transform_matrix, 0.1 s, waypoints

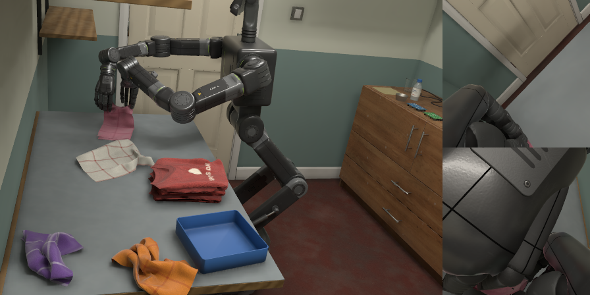R 583 -26 74, -1 -6 -100, 13 99 -6, 0, tips 16 43 122, 22 58 125, 4 57 125, -12 53 122, -27 55 109. L 483 -26 91, 1 0 -100, 17 99 0, 0, tips 15 -40 126, 18 -48 125, 5 -49 127, -12 -47 122, -28 -49 109. Base. Camera 636 1921 784, -26 -88 -40, -96 23 13
right matrix: -0.992 0.127 -0.005 0.583 0.127 0.990 -0.057 -0.026 -0.002 -0.057 -0.998 0.074; gripper: 0.000; thumb: 0.016 0.043 0.122; index: 0.022 0.058 0.125; middle: 0.004 0.057 0.125; ring: -0.012 0.053 0.122; little: -0.027 0.055 0.109
left matrix: -0.985 0.172 0.007 0.483 0.172 0.985 0.000 -0.026 -0.007 0.001 -1.000 0.091; gripper: 0.000; thumb: 0.015 -0.040 0.126; index: 0.018 -0.048 0.125; middle: 0.005 -0.049 0.127; ring: -0.012 -0.047 0.122; little: -0.028 -0.049 0.109
base: 0.000 0.000 0.000

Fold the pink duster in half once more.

right matrix: -0.992 0.127 -0.007 0.584 0.127 0.986 -0.103 -0.009 -0.007 -0.103 -0.995 0.084; thumb: 0.017 0.056 0.116; index: 0.020 0.046 0.121; middle: 0.005 0.052 0.123
left matrix: -0.985 0.172 0.002 0.484 0.171 0.985 -0.028 -0.004 -0.007 -0.028 -1.000 0.106; thumb: 0.017 -0.067 0.115; index: 0.020 -0.036 0.119; middle: 0.005 -0.041 0.122; ring: -0.012 -0.048 0.122; little: -0.027 -0.049 0.109
